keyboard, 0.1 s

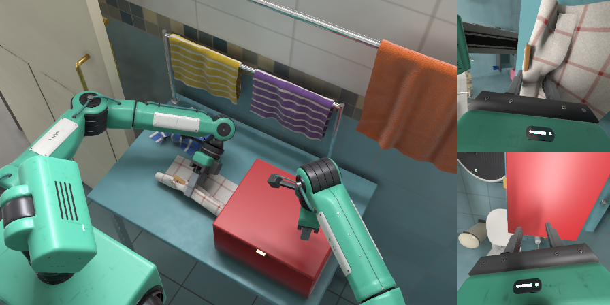R 169 1096 555, -1 100 0, 22 0 98, 50. L -126 1292 763, -43 60 -68, 30 80 52, 43. Base. Camera 1328, -1 82 57, 100 1 0

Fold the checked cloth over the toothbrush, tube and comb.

L> k2 j2 x2
